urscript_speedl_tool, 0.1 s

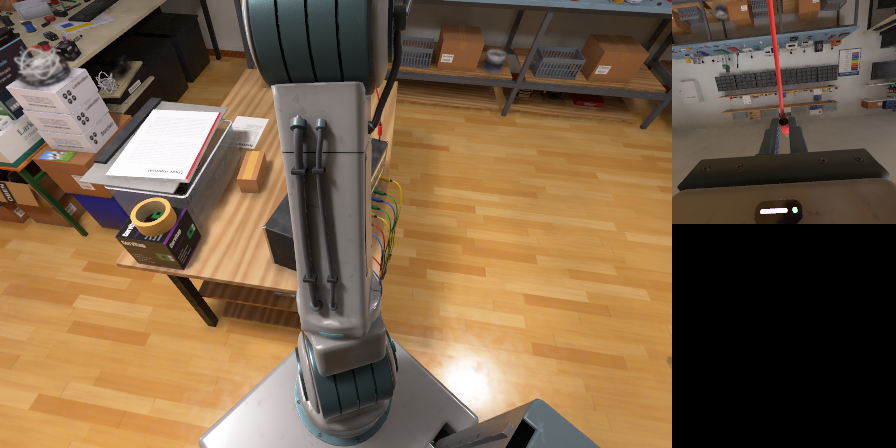R 76 116 830, 16 10 98, -99 -1 16, 13. Base. Head -44 52. Camera 1614, 0 79 62, 100 0 0

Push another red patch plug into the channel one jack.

speedl(in_tool([0.001, 0.005, 0.002, 0.00, 0.00, 0.00]), a=5)
rq_move(255)
set_base([0.000, 0.000, 0.00])
set_head([0.00, 0.00])
